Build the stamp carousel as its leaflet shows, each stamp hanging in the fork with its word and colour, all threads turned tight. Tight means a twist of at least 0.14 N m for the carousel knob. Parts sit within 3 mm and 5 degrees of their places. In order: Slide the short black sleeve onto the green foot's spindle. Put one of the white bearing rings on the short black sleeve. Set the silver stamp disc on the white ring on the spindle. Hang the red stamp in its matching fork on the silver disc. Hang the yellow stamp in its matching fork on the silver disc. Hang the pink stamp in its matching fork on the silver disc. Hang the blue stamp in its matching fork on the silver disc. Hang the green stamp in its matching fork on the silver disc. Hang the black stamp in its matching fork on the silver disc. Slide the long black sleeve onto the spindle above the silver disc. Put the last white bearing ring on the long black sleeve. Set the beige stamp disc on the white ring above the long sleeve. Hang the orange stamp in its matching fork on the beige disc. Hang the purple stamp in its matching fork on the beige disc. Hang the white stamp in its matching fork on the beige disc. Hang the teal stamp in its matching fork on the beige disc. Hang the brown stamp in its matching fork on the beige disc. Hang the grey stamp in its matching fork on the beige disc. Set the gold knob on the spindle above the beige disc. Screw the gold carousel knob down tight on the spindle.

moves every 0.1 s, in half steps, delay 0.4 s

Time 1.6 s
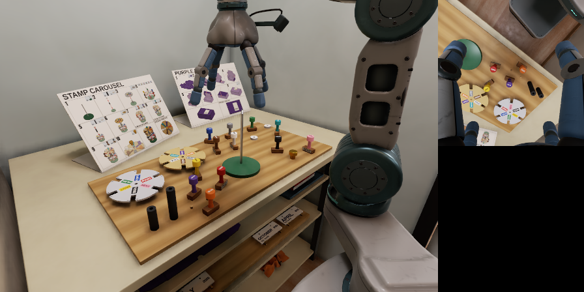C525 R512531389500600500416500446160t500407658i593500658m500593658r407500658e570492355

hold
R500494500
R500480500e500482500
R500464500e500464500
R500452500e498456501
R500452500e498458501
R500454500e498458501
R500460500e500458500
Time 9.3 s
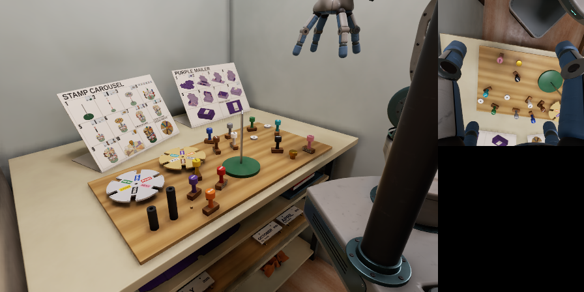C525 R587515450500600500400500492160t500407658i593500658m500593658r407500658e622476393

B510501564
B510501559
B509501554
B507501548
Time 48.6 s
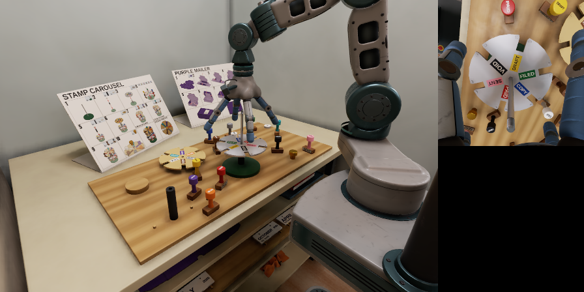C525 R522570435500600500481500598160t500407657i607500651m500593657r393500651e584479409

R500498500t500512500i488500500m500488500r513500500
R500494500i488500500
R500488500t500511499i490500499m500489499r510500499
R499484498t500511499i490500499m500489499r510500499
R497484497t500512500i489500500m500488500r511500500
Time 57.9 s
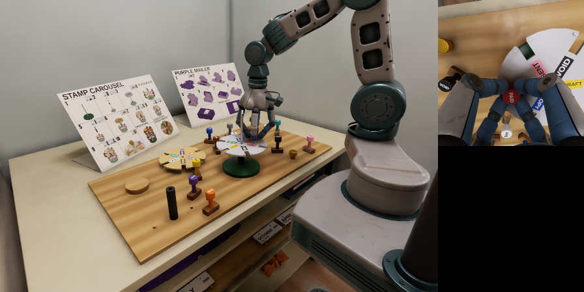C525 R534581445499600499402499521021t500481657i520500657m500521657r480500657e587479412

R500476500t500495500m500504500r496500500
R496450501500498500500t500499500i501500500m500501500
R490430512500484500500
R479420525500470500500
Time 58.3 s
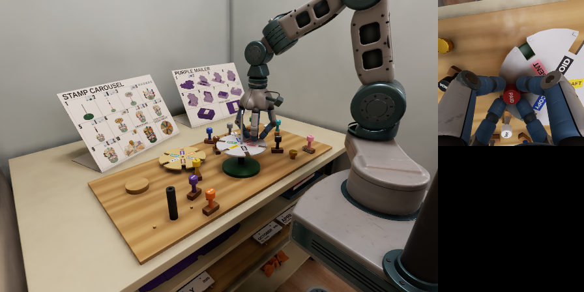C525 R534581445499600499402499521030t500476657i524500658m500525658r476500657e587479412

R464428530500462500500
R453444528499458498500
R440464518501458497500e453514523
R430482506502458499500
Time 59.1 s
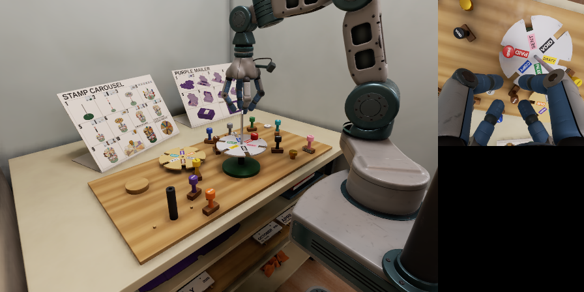C525 R522558452500600499402499482039t500471657i528500658m500529658r472500657e583480414

R422540416503452501500
R428546414502454499500
R434556420500458500500
R441564432499464503500
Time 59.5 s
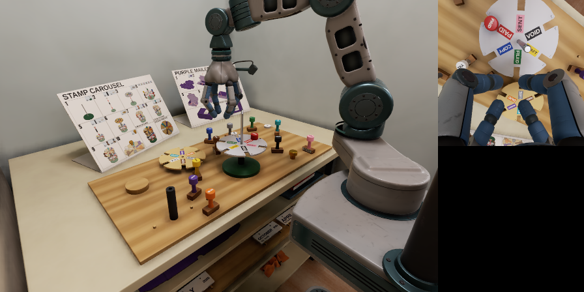C525 R507560445500600499411500454039t500471657i528500658m500529658r472500657e571482415

R463560456501476502500
R484548480500490500500
R496526495
R500508500499500503500
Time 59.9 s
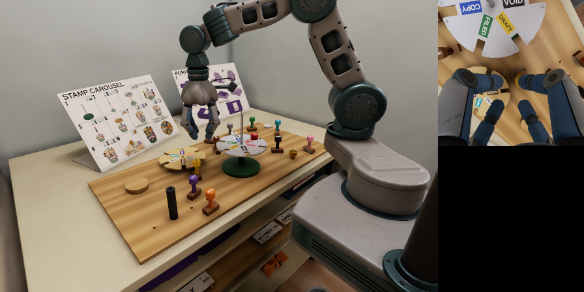C525 R491570427501600500432501427039t500471657i528500658m500529658r472500657e558485410

hold
R503498501500500500500
hold
hold
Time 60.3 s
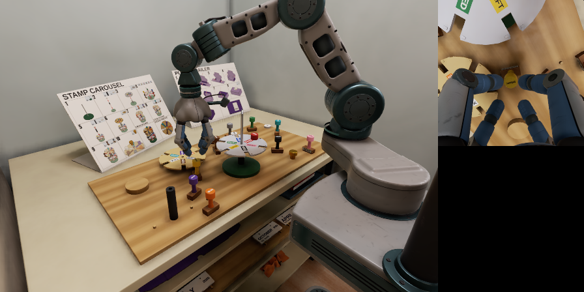C525 R485581421501600500441500419039t500471657i528500658m500529658r472500657e551488409

R501522502
R501546502e487518505
R499554503e487520505
R500546500e486516503
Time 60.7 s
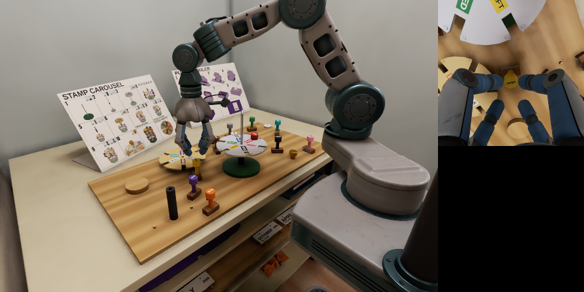C525 R485581421500600500441500419039t500471657i528500658m500529658r472500657e551488409

R500528500e494510502
R500508500
hold
hold
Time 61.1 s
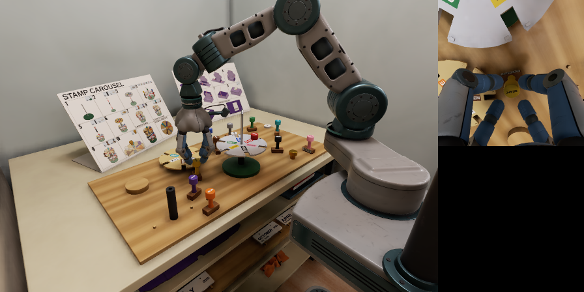C525 R485590421500600500441500419039t500471657i528500658m500529658r472500657e549491410

Rt500505500i494500500m500495500r505500500
hold
Rt500505500i494500500m500495500r505500500
Rt500505500i494500500m500494500r505500500
Rt500505500i494500500m500495500r505500500
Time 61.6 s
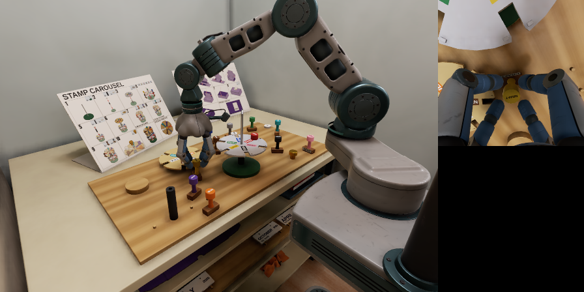C525 R485592421500600500441500419039t500471657i528500658m500529658r472500657e548493410

Rt500505500i494500500m500494500r505500500
R500500500500502500500t500501500i497500499m500498499r502500499
R500498500t500504498i490500495m500491496r509500496
R500480500500502500500t500509495i483500491m500484492r515500492
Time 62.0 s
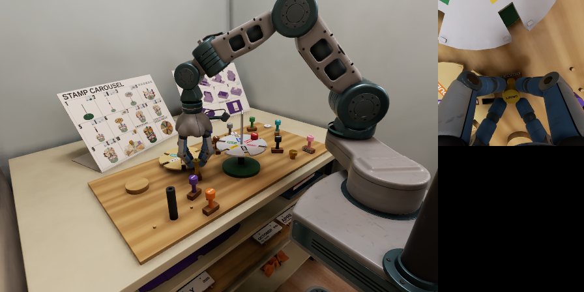C525 R485592421500600500441500419026t500478657i521500658m500523658r478500658e548492410

R502460499500510500500t500512494i480500489m500481490r519500490
R507450495500536500500t500511494m500481490
R509452490500566500500
R511466490500584500500
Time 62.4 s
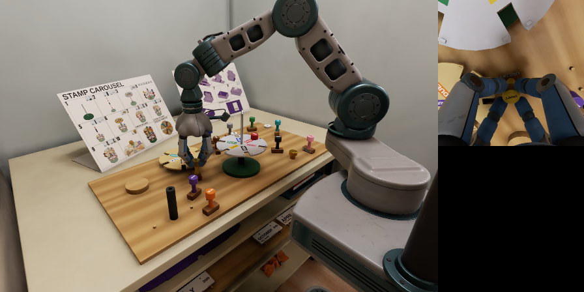C525 R485592421500600500440500420022t500480658i520500659m500521658r479500658e548492410

R512480491500590500500t500510495
R512490493500594500500
R512494493500594500500
R510496492500594500500
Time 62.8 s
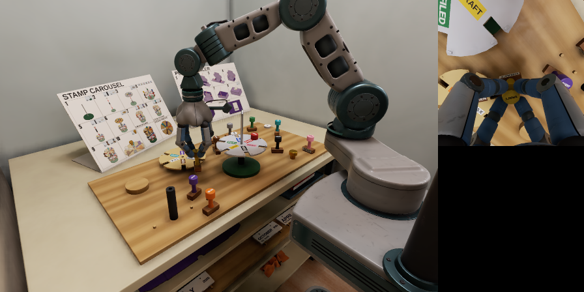C525 R486582420500600500421500439020t500481657i519500658m500520658r480500657e552489409

R510498492497594499500
R510496492498594501500e513500500
R512494491500594500500
R512494491500594500500
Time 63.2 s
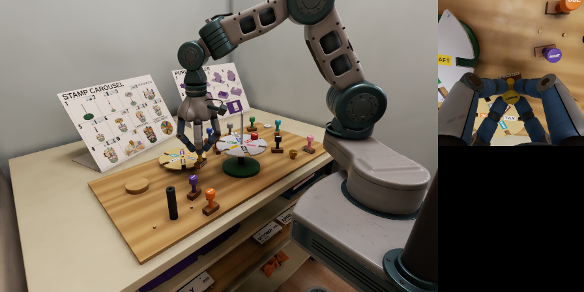C525 R489579418500600501400500503020t500481657i519500658m500520658r480500657e555486408

R510496492500594500500
R512496493500594500500
R518496498498592501500
R527502505498590501500
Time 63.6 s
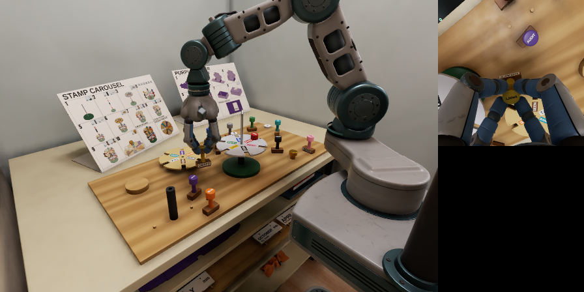C525 R491578416500600500426500568020t500481657i519500658m500520658r480500657e557485407

R535508515500584500500
R537510520500556500500
R531510521500528500500
R520508514
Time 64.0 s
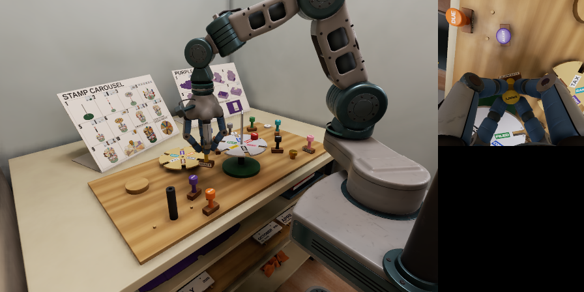C525 R494577415500600500479500598020t500481657i519500658m500520658r480500657e560483407

hold
hold
hold
R509500507501502497500
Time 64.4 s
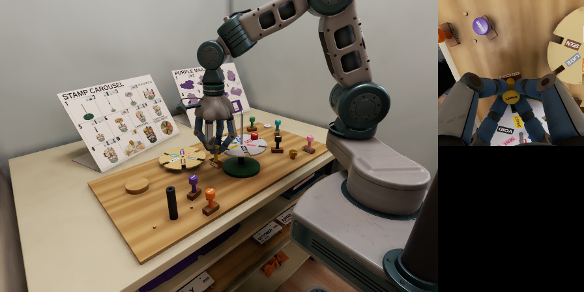C525 R502579419500600500531500595020t500481657i519500658m500520658r480500657e565482407

R521500516503502497500
R529500521504500499500
R529500521
R523504517
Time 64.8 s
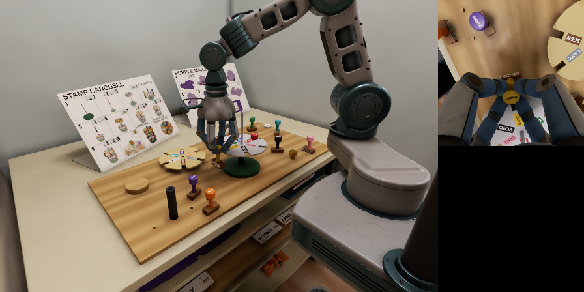C525 R502580419500600500531500595020t500481657i519500658m500520658r480500657e566482408

R516506513
R507506508
hold
hold
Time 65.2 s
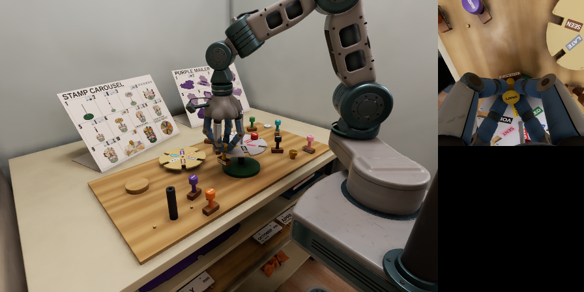C525 R508580423501600502532498595020t500481657i519500658m500520658r480500657e570481408

hold
Rt500507497i485500492m500486493r514500493
Rt500502499i495500498m500495498r505500498
Rt500499500i501500500m500501500r499500500
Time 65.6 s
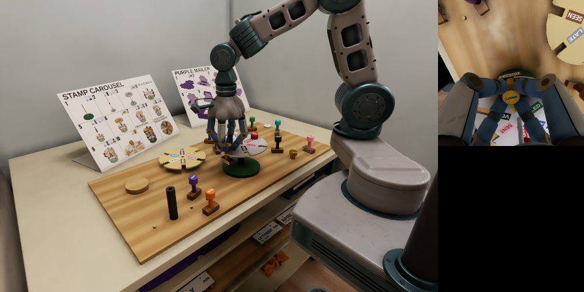C525 R510581425501600502532498595020t500481657i519500658m500520658r480500657e571481408

Rt500497500i503500500m500503500r497500500
Rt500495500i505500500m500505500r495500500
R500496500t500492500i510500499m500508499r492500499
R500474500t500494501m500505500r495500500
R501444502i504500500
R503412508500498500500
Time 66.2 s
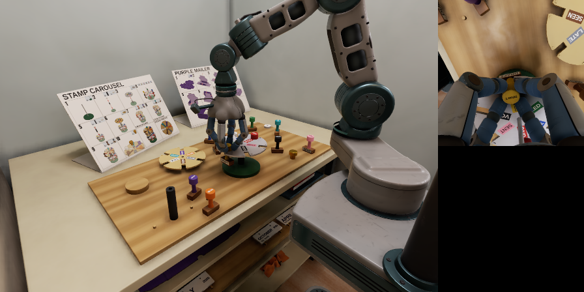C525 R510581425501600502532498595024t500479657i521500658m500522658r478500658e571481408

R504394516500496500500i499500500
R513400523
R522418526499498498500
R539440531499498498500
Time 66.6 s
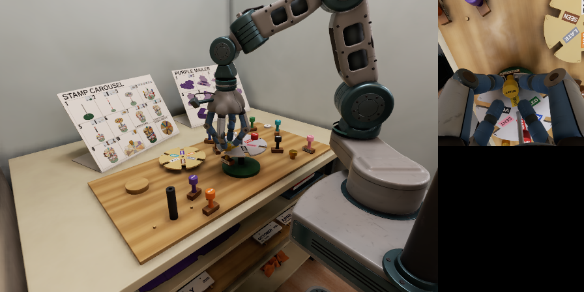C525 R510575425501600502532498595038t500472658i529500657m500528658r472500657e573480408

R554460536
R573482542
R589502544
R601518548
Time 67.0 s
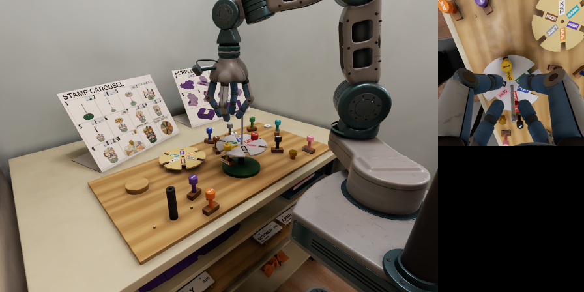C525 R513554429500600502530498595038t500471658i529500658m500529658r471500658e580477407

R608530550498502501500
R610538549e564502489
R611540547
R610542545500502500500
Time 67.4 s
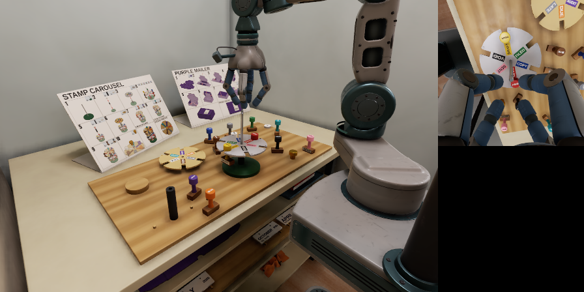C525 R528550438501600502529498596038t500471658i529500658m500529658r471500658e592476405

R606544546500502500500
R606548546
R606552546
R601556544500502500500
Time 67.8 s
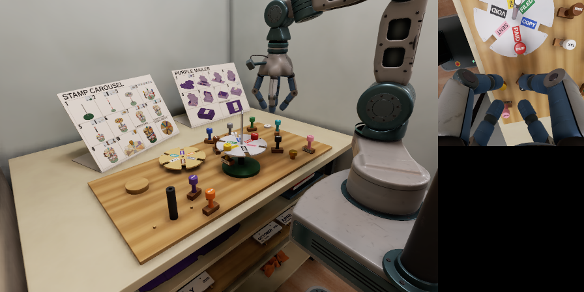C525 R552557448500600501530499595038t500471658i529500658m500529658r471500658e606477402

R591558539
R563554526
R530544512
R508526505
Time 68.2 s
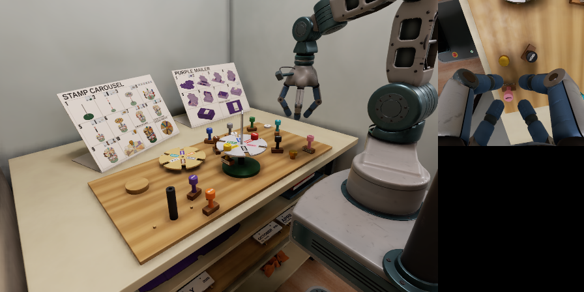C525 R575568458500600500531500595038t500471658i529500658m500529658r471500658e612477401

hold
R500500500
hold
hold
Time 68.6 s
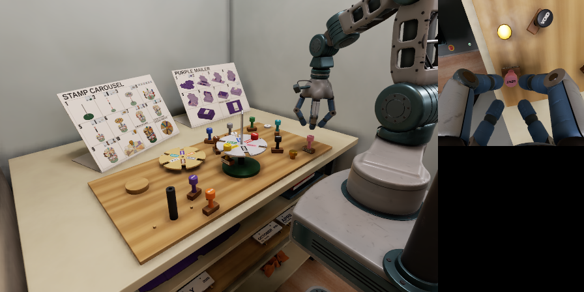C525 R589579464499600500531501595038t500471658i529500658m500529658r471500658e614478406

hold
R499522498
R499546498499500498500
R498554501
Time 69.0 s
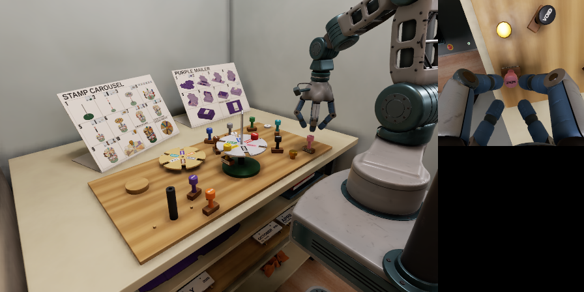C525 R590580464500600500531500595038t500471658i529500658m500529658r471500658e614478407

R498546501
R500526500
hold
hold
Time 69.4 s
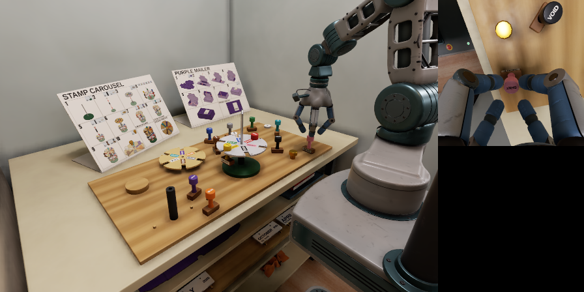C525 R590587464500600500531500595038t500471658i529500658m500529658r471500658e612479409

hold
R500500500t500506500i495500500m500494500r505500500
hold
Rt500506500i495500500m500494500r505500500
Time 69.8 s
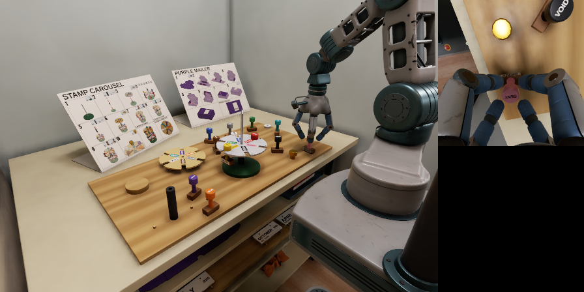C525 R590592464500600500531500595038t500471658i529500658m500529658r471500658e610480413

Rt500506500i495500500m500494500r505500500
Rt500506500i495500500m500494500r505500500
R500500500500498500500t500501500i495500500m500499500r505500500
Rt500500499i497500500r501500500
R500498500t500507497i493500497m500490496r507500497
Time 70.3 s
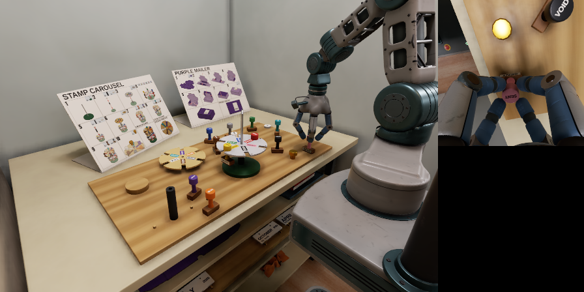C525 R590592464500600500531500595027t500477658i524500658m500523658r476500658e610480413

R497478497500498500500t500512495i487500493m500483492r514500493
R493456492500490500500t500515493i482500490m500479489r520500490
R475448479500462500500r519500490
R455452465500432500500
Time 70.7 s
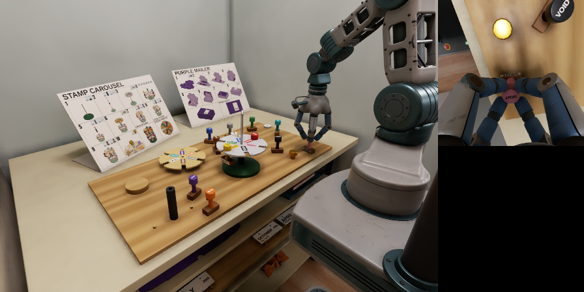C525 R590592464500600500531500595023t500479659i521500658m500522659r479500658e610480413

R443468455500414500500
R441482449498404501500
R441490445498400501500
R445492441500400500500
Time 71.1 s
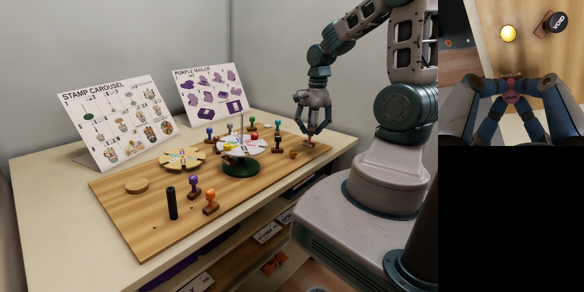C525 R587584462500600500518500598020t500481658i519500657m500520658r480500658e612478407

R446492439500402500500
R448494438499402498500
R448494438497400499500
R445496437498402501500
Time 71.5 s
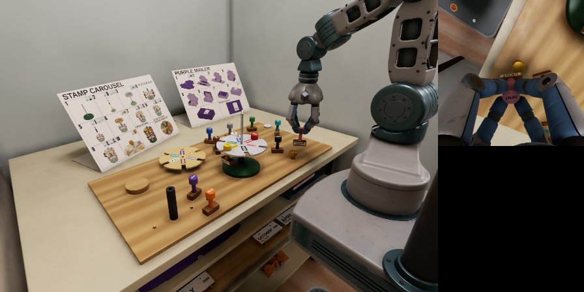C525 R575579451500600500451500587020t500481658i519500657m500520658r480500658e612477401

R441502438498408501500
R437506444500418500500
R439510467500444500500
R451514488500472500500
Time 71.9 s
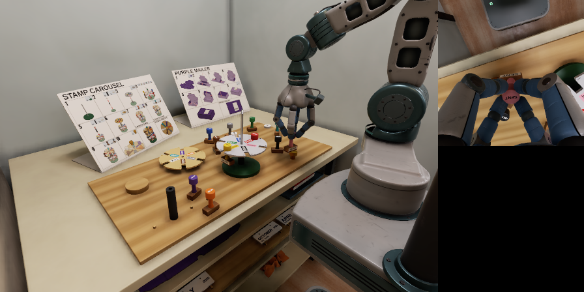C525 R564578439500600501408500539020t500481658i519500657m500520658r480500658e612476398

R475510501
hold
R500498500
hold
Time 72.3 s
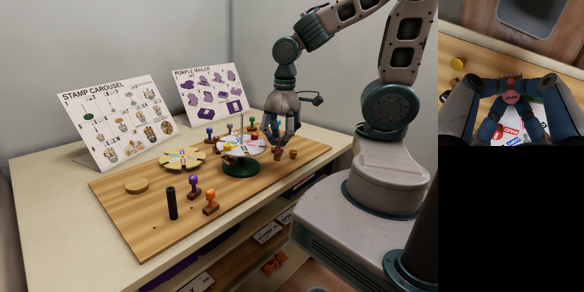C525 R550579427500600501404500472020t500481658i519500657m500520658r480500658e606476401

R498500501
R494500500501506502500
R485500501501512504500
R476500504501510502500
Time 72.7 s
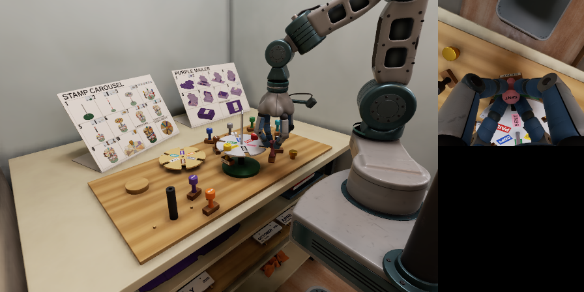C525 R546580427500600501405500468020t500481658i519500657m500520658r480500658e602477402

R474500510
R472500510500500500500
R473500512500498500500
R480504509500496500500
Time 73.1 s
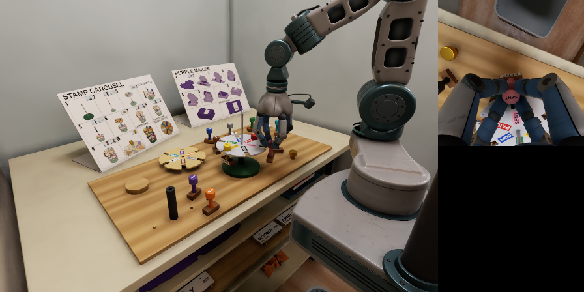C525 R545580427499600501404499472020t500481658i519500657m500520658r480500658e602477402

R487508505
R494506502
hold
hold
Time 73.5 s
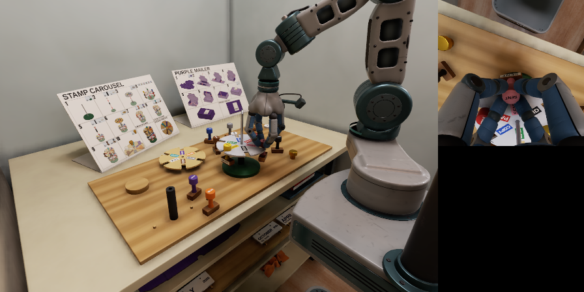C525 R539580429499600501404499474020t500481658i519500657m500520658r480500658e596477405

hold
hold
Rt500506497i491500495m500490495r510500495
Rt500499500i501500500m500499500r501500500
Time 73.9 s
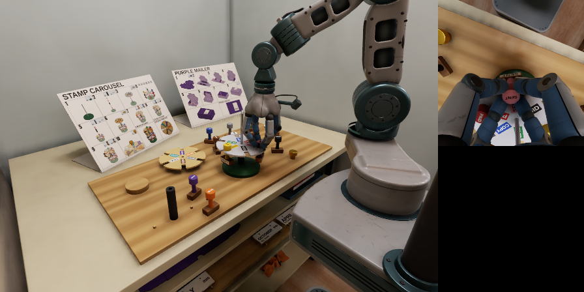C525 R537581430499600501404499472020t500481658i519500657m500520658r480500658e594477405

Rt500498500i502500500m500502500r498500500
Rt500496500i504500500m500504500r496500500
R500500500500502500500t500491499i508500499m500508499r491500499
R500496500i509500500
R500474500500500500500t500496500i505500500r496500500
R503450501500498500500m500501500
R509432507500492500500
R515424518499488498500i499500500
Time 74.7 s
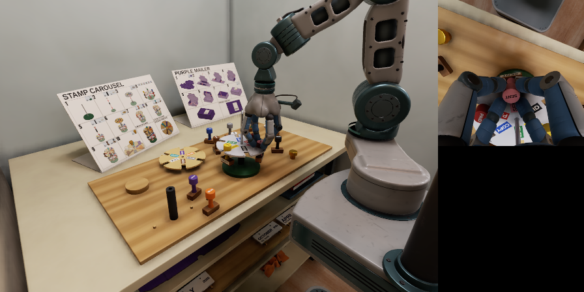C525 R537581430499600501404499473027t500477658i523500657m500523658r477500658e594477405

R514430531499488498500
R508446544499490498500
R494464553
R478480561499498498500
